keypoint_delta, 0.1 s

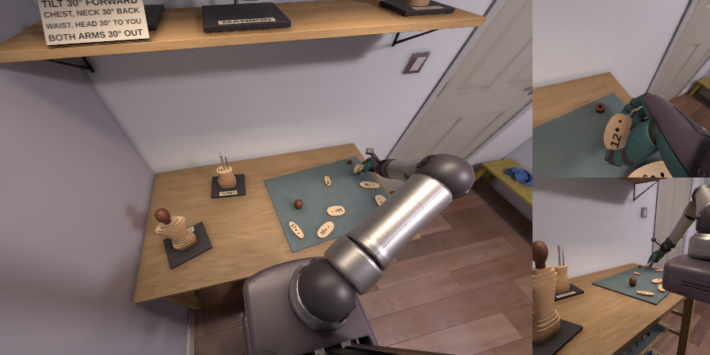R 476 758 653, -36 89 27, 61 0 80, 45, tips 15 6 125, 15 88 126, 6 44 66, -9 40 58, -21 40 53. Base. Camera 806, 0 79 62, 100 0 0

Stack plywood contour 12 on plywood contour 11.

R500496500509500512491500488t501518499i501483499m500500498r500501498l500500499 B500500500
